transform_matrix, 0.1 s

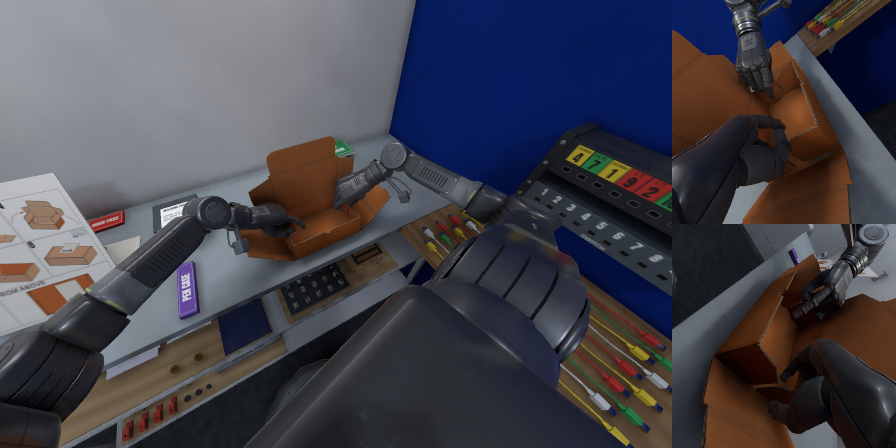R 412 -419 888, 38 -5 -93, 26 96 6, 17, tips 15 25 124, 15 69 125, 7 44 70, -10 41 62, -22 40 56. L 442 -206 886, 1 -17 -99, 8 98 -17, 0, tips 33 -78 95, 29 -110 122, 6 -40 64, -10 -38 59, -22 -38 55. Base. Head -42 49. Camera 59 -55 1403, 47 -44 -77, -67 -74 1
right matrix: -0.890 0.257 0.377 0.412 0.260 0.965 -0.046 -0.419 -0.375 0.057 -0.925 0.888; gripper: 0.017; thumb: 0.015 0.025 0.124; index: 0.015 0.069 0.125; middle: 0.007 0.044 0.070; ring: -0.010 0.041 0.062; little: -0.022 0.040 0.056
left matrix: -0.997 0.078 0.010 0.442 0.075 0.983 -0.170 -0.206 -0.023 -0.169 -0.985 0.886; gripper: 0.000; thumb: 0.033 -0.078 0.095; index: 0.029 -0.110 0.122; middle: 0.006 -0.040 0.064; ring: -0.010 -0.038 0.059; little: -0.022 -0.038 0.055
base: 0.000 0.000 0.000
head: -0.734 0.856

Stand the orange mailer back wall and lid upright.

right matrix: -0.890 0.257 0.377 0.412 0.260 0.965 -0.045 -0.419 -0.375 0.057 -0.925 0.888; gripper: 0.019; thumb: 0.015 0.023 0.124; index: 0.015 0.070 0.125; middle: 0.006 0.044 0.071; ring: -0.010 0.042 0.064; little: -0.021 0.040 0.057
left matrix: -0.997 0.076 0.003 0.441 0.075 0.985 -0.155 -0.204 -0.015 -0.154 -0.988 0.877; thumb: 0.033 -0.074 0.099
